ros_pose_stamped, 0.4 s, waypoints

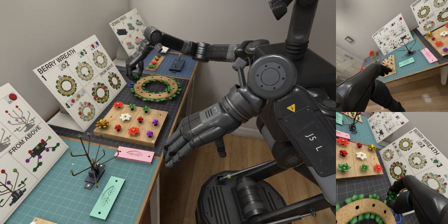R 596 -311 103, 0 0 -100, 90 43 0, 6, tips 15 37 124, 23 58 125, 6 58 125, -10 42 56, -22 41 51. L 401 337 271, 0 0 -100, -100 0 0, 96, tips 15 12 123, 21 -106 124, 4 -106 125, -13 -107 122, -28 -104 102. Base. Camera 480 663 633, -4 -80 -61, -100 4 2
right_pose: {position: {x: 0.5963, y: -0.3114, z: 0.1028}, orientation: {x: 0.533, y: 0.846, z: 0.001, w: 0.002}}
right_gripper: {position: 0.0060}
right_thumb: {thumb_x: 0.0154, thumb_y: 0.0369, thumb_z: 0.1237}
right_index: {index_x: 0.0235, index_y: 0.0584, index_z: 0.1248}
right_middle: {middle_x: 0.0056, middle_y: 0.0576, middle_z: 0.1247}
right_ring: {ring_x: -0.0101, ring_y: 0.0421, ring_z: 0.0563}
right_little: {little_x: -0.0218, little_y: 0.0415, little_z: 0.0512}
left_pose: {position: {x: 0.4014, y: 0.3372, z: 0.2712}, orientation: {x: 0.707, y: -0.707, z: 0.000, w: 0.001}}
left_gripper: {position: 0.0960}
left_thumb: {thumb_x: 0.0151, thumb_y: 0.0120, thumb_z: 0.1231}
left_index: {index_x: 0.0211, index_y: -0.1057, index_z: 0.1242}
left_middle: {middle_x: 0.0040, middle_y: -0.1062, middle_z: 0.1253}
left_ring: {ring_x: -0.0125, ring_y: -0.1069, ring_z: 0.1215}
left_little: {little_x: -0.0281, little_y: -0.1044, little_z: 0.1022}
base: {forward: 0.0000, left: 0.0000, turn_left: 0.000}

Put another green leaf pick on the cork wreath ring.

right_pose: {position: {x: 0.5289, y: -0.4549, z: 0.0904}, orientation: {x: 0.462, y: 0.887, z: 0.000, w: 0.001}}
right_gripper: {position: 0.0000}
right_thumb: {thumb_x: 0.0165, thumb_y: 0.0453, thumb_z: 0.1217}
right_index: {index_x: 0.0227, index_y: 0.0540, index_z: 0.1237}
right_middle: {middle_x: 0.0060, middle_y: 0.0533, middle_z: 0.1229}
right_ring: {ring_x: -0.0105, ring_y: 0.0417, ring_z: 0.0567}
right_little: {little_x: -0.0213, little_y: 0.0411, little_z: 0.0515}
left_pose: {position: {x: 0.4013, y: 0.3364, z: 0.2715}, orientation: {x: 0.707, y: -0.707, z: 0.000, w: 0.000}}
base: {forward: -0.0001, left: 0.0000, turn_left: 0.000}
